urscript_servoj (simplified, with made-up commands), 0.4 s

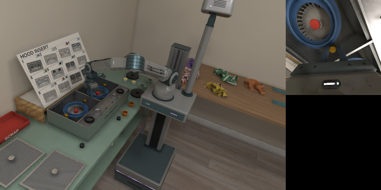R joints 16 61 -65 103 65 61 104, 325 -440 938, 1 0 -100, 51 86 0, 30. Torso joints 593. Base. Camera 1362 275 1834, -79 -26 -56, -41 90 16
servoj([0.2792, 1.0652, -1.1274, 1.8057, 1.1301, 1.0730, 1.8213])
rq_move(185)
set_torso([0.593])
set_base([0.000, 0.000, 0.0000])

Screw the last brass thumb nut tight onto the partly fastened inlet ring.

servoj([0.3152, 1.0016, -1.0587, 1.7996, 1.0451, 1.0243, 1.3701])
set_base([0.000, 0.000, -0.0002])
